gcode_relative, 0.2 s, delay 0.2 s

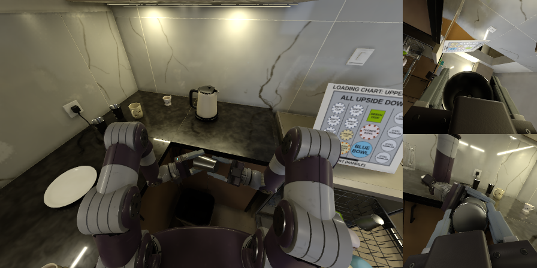R 348 -42 981, 32 95 6, 82 -31 48, 57. L 397 -3 957, 35 -93 9, 27 19 94, 71. Base. Head 0 43. Camera 25 7 1467, 73 0 -68, 0 -100 0

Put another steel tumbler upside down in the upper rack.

T1 G91 G1 X0.2 Y-0.8 Z-0.1 A0.0 B0.0 C0.0 S47.5
T2 G91 G1 X0.2 Y-0.7 Z-0.1 A0.0 B0.0 C0.0 S61.5
M100 (base) -1.8 -48.4 -0.1
